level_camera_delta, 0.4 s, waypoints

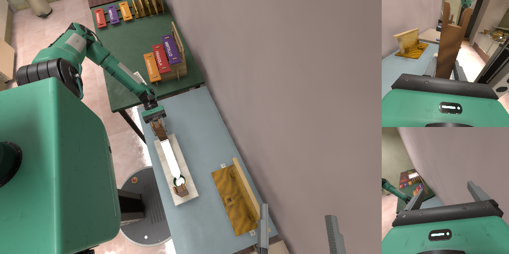R 182 394 -11, 17 7 98, 99 -1 -17, 110. L -185 804 345, 37 8 -93, -93 0 -37, 40. Camera 984, -4 91 41, 100 5 0

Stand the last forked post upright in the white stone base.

R499499500500500500500 L499498501501500500490
